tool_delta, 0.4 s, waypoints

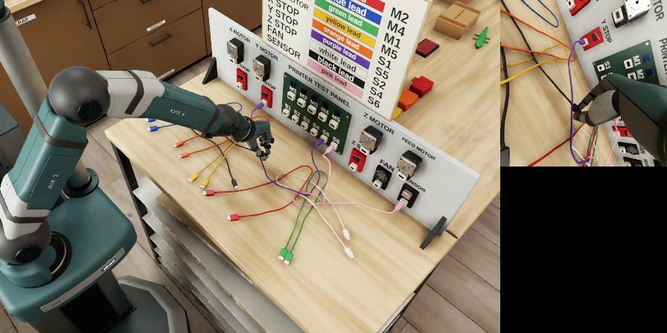R 35 954 800, 29 94 -18, 51 1 86, 1, tips 15 36 125, 16 58 126, 7 44 64. Base. Camera 1009, -1 78 62, 100 1 0

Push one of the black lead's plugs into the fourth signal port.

R527444501499499501499t501508498i501492498m500501501 B500500500
